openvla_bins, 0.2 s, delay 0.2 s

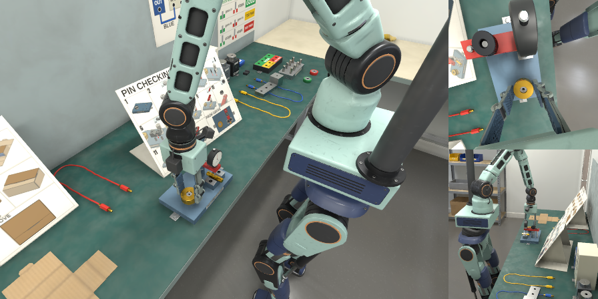R -98 118 711, -1 73 68, 88 33 -34, 47. Base. Camera 636, 1 -73 -68

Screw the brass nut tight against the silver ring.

128 128 128 127 128 127 107 128 128 128
